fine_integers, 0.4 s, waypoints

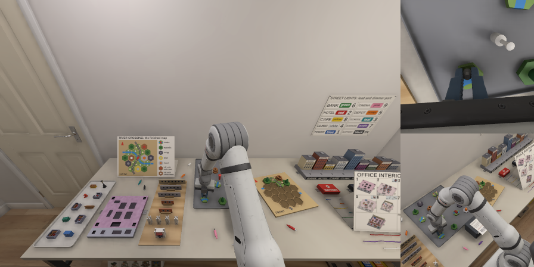R 539 125 30, 0 0 -100, -14 -99 0, 12. Base. Camera 14 150 770, 87 0 -50, 0 -100 0
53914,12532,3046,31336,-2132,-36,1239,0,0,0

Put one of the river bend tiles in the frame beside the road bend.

53917,11532,8046,31376,-2174,6,0,5,3,-3
